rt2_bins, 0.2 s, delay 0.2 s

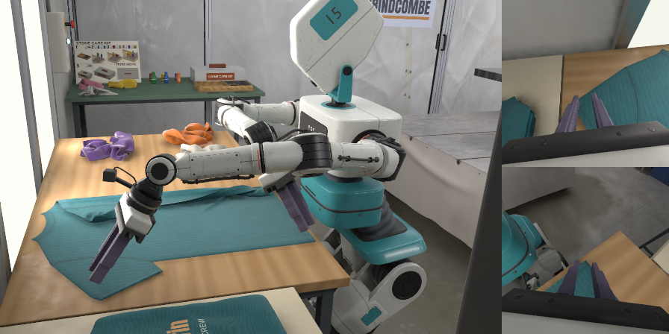R 238 219 46, -41 39 -82, 70 71 -1, 30. L 752 339 47, 56 4 -83, 7 -100 0, 30. Base. Camera 688 1273 606, -26 -91 -34, -96 26 3

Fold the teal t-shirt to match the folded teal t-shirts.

0 126 129 118 128 128 128 196 130 131 118 128 128 128 195 128 128 128
